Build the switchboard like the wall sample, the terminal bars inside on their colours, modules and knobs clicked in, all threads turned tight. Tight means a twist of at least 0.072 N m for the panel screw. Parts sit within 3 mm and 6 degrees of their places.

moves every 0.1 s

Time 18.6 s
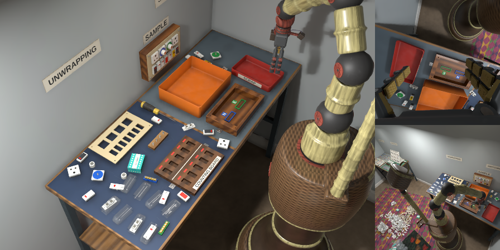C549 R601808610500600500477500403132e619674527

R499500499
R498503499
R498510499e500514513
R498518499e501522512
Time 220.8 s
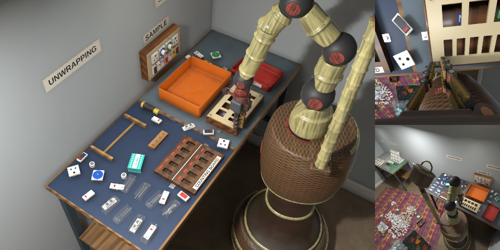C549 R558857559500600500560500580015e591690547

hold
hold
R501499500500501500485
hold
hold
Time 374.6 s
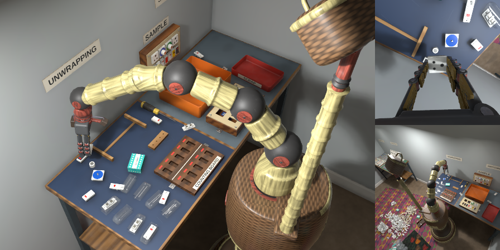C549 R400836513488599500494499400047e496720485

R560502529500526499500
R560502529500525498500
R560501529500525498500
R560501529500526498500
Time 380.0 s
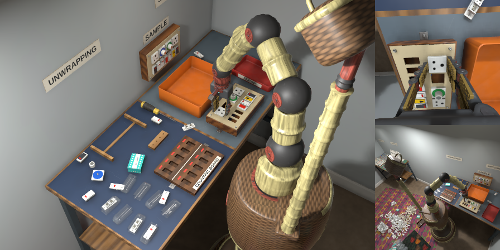C549 R541856582505599510417499555047e558702518

R499513498
R499507498
R499500499
R498499499
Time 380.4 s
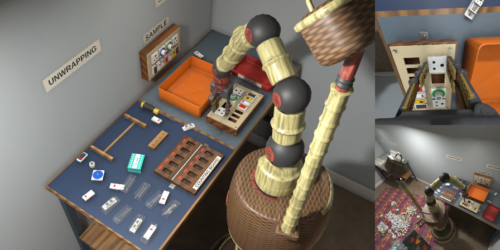C549 R541856582506599510417499555047e558702517

hold
hold
R499499498
hold
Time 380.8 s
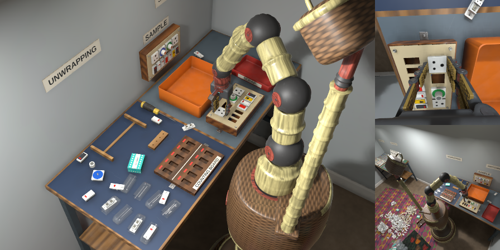C549 R541856582506599510417499555047e558701517

hold
hold
R499500498
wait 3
R499500498500500500510
R499500498500500500509
hold
hold
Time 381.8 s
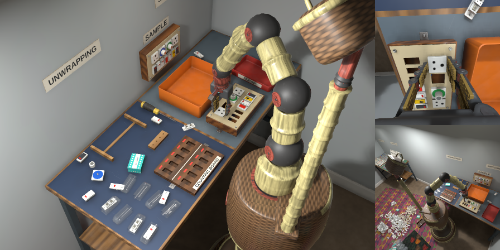C549 R541856582506599510417499555048e558701517

hold
hold
R498497499
R497481498
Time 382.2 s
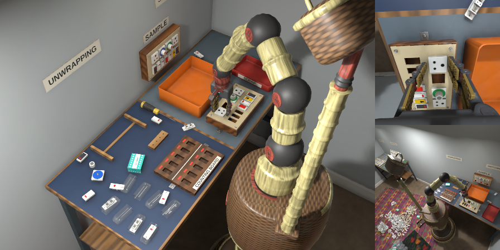C549 R541855582505599510417499555056e558701517

R492466494500499500500
R478461485500497500500
R462469474499496500500
R449483468498494500500
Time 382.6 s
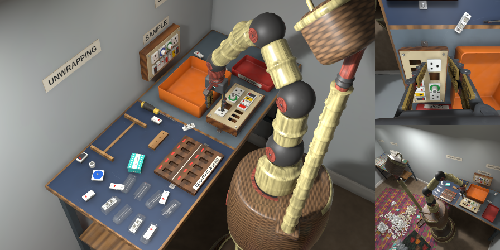C549 R531841575505599510414499552056e559694506

R442495466498494501500
R440502464498494501500
R439502464498494501500
R440502463498493501500
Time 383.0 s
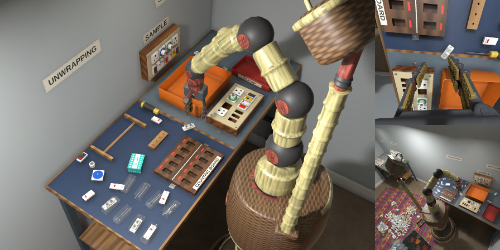C549 R508841561504600509410499544056e550693500

R440502463498493501500
R440502463498493501500
R439502464498494501500
R439502464498494501500
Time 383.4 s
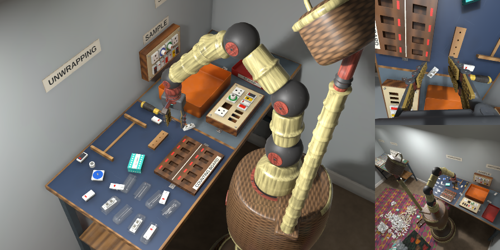C549 R485841547503600508407500536056e539695496

R440502463498494501500
R440502463498494501500
R440502463497494501500
R439503464497493501500
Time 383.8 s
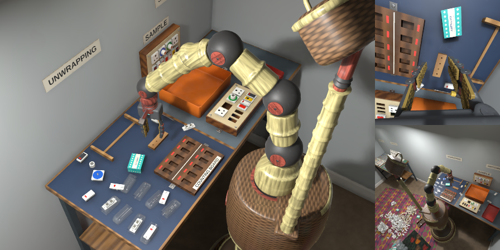C549 R462841532502600505404501528056e527699491

R440503464498493501500
R439502463498493501500
R440502463498494501500
R440502464498494501500
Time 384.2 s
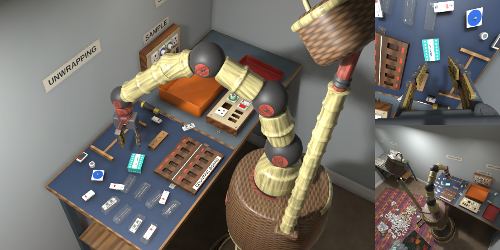C549 R439841518501600503402501519056e514706487

R440503464498494501500
R439503464498494501500
R441505464498493501500
R445514467498493501500
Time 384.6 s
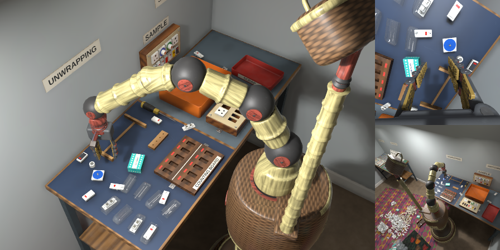C549 R416842504501600501400501510056e501716481

R453525471498494501500
R470536482499496501500
R487537493
R497524499
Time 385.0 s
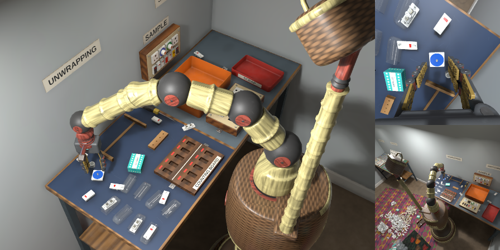C549 R406854498501600500400501505056e490729479

hold
R499501499
hold
R500502499
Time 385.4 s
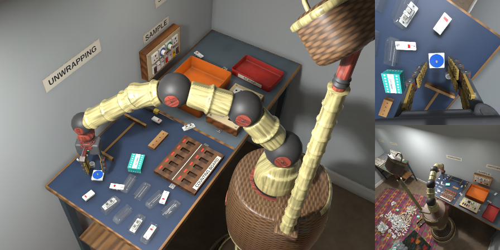C549 R406855498500600500400500505056e490730479

hold
hold
R500502500
hold
hold
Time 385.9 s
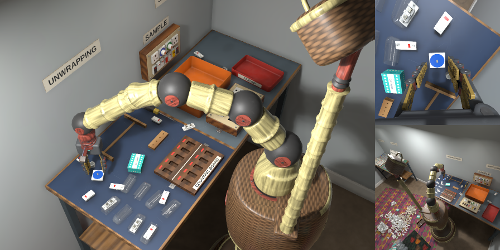C549 R406855498500600500400500505056e490730479

hold
R499511499
R499520499500501500500
R500525499
R499520499
